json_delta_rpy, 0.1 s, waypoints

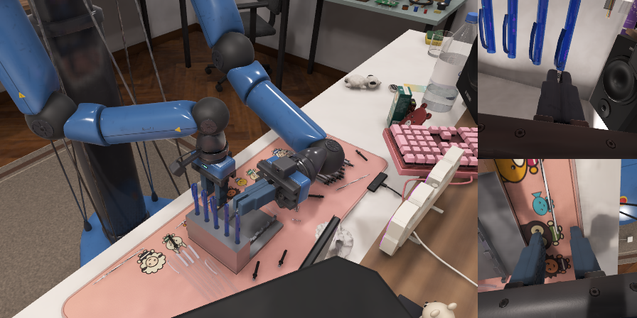R 366 12 765, 0 0 -100, -100 2 0, 32. L 527 -80 924, -17 -98 5, 98 -17 0, 4. Base. Camera 792 -404 1375, -50 58 -64, 76 65 1

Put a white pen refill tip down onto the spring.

{"right": {"position": {"x": -0.7, "y": -0.6, "z": -2.2}, "rotation": {"roll": -0.2, "pitch": 0.1, "yaw": 0.9}, "grip": 0.01}, "left": {"position": {"x": -0.3, "y": 0.3, "z": 0.1}, "grip": 0.14}, "base": {"forward": 0.4, "left": 0.4, "turn_left": 0.0}}
